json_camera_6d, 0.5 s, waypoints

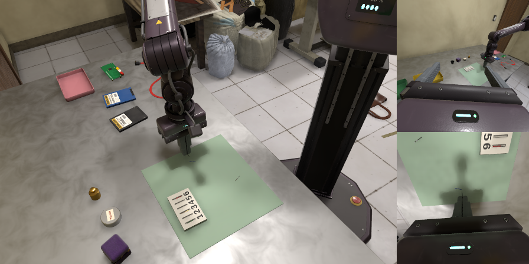R -34 45 786, 5 70 71, -87 39 -32, 1. L 337 42 360, -96 7 26, 13 -72 68, 110. Camera 624, -5 -71 -71
{"right": {"position": [-0.034, 0.045, 0.786], "rotation": [0.496, 0.598, -0.629, -0.867, 0.386, -0.316], "gripper": 0.001}, "left": {"position": [0.337, 0.042, 0.360], "rotation": [-0.234, -0.690, -0.685, 0.133, -0.720, 0.681], "gripper": 0.110}}

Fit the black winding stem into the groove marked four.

{"right": {"position": [-0.031, 0.066, 0.750], "rotation": [0.037, 0.556, -0.830, -0.991, -0.085, -0.101], "gripper": 0.005}, "left": {"position": [0.337, 0.041, 0.360], "rotation": [-0.233, -0.691, -0.684, 0.133, -0.719, 0.682], "gripper": 0.110}}
